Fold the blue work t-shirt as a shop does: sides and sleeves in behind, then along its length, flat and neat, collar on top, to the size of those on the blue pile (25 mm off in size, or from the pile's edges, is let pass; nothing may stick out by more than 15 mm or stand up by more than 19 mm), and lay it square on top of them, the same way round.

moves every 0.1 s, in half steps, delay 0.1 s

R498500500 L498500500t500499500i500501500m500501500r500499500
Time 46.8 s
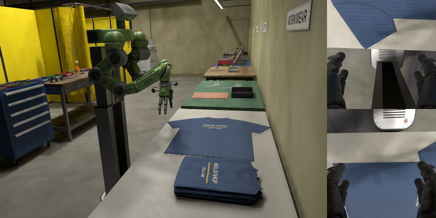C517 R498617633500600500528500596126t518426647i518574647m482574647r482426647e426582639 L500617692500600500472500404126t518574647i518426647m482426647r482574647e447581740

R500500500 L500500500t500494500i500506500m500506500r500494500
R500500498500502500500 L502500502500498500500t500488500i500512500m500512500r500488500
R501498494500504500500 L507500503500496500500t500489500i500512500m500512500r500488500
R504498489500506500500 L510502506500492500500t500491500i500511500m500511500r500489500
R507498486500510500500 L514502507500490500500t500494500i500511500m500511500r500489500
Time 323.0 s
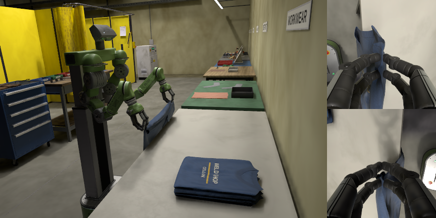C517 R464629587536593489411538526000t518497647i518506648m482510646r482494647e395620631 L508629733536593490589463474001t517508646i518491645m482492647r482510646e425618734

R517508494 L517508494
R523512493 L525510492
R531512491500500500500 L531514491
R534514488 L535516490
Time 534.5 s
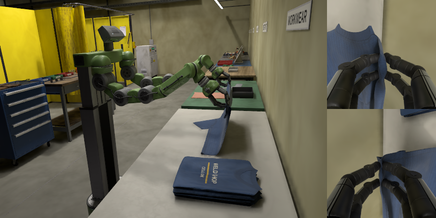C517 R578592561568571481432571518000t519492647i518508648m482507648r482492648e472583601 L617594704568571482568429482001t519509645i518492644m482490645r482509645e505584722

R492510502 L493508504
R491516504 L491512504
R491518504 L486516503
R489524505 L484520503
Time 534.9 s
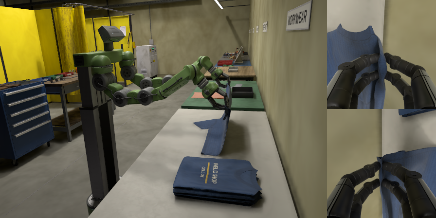C517 R577595562568571481432571518000t519492647i518508648m482507648r482492648e471586602 L615596704568571482568429482001t519509645i518492644m482490645r482509645e504586722

R484524503 L482522504
R479526505502500500500 L479526507
R475526506 L473526508
R469526509 L467526509
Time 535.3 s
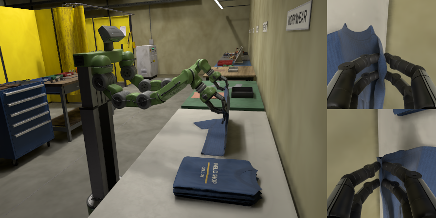C517 R574601563568571482432571519000t519492647i518508648m482507648r482492648e469591602 L612601705569570482568429482001t519509645i518492644m482490645r482509645e501593722

R463526510 L465526510
R461526511 L461526511
R459526509 L459526511
R457528509 L459528511
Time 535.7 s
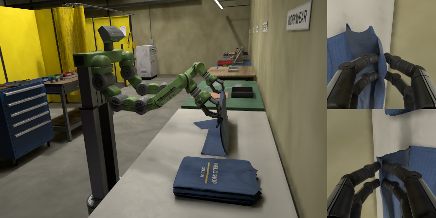C517 R567607565569570482432571519000t519492647i518508648m482507648r482492648e464600604 L605607707569570482568429482001t519509645i518492644m482490645r482509645e496601723

R457528511 L457528511
R457530511 L457528511
R457530511 L457530511
R459530511 L457530511
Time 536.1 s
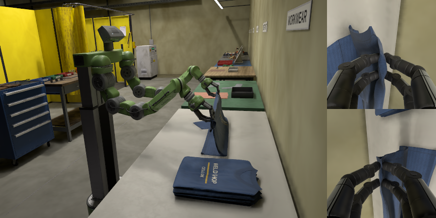C517 R558613567569570482432571519000t519492647i518508648m482507648r482492648e457609606 L596614709569570482568429482001t519509645i518492644m482490645r482509645e489610725

R459530511 L459530511
R459528509 L459530511
R459528511 L459528511
R461526511 L461526511
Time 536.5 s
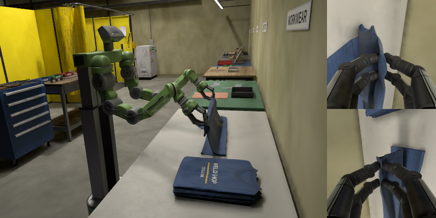C517 R550620569569571482432571519000t519492647i518508648m482507648r482492648e450617609 L588620711569570482568429482001t519509645i518492644m482490645r482509645e481618726

R463526510 L465526510
R467526507 L467526509
R471526506 L469524509
R473524506 L473522508
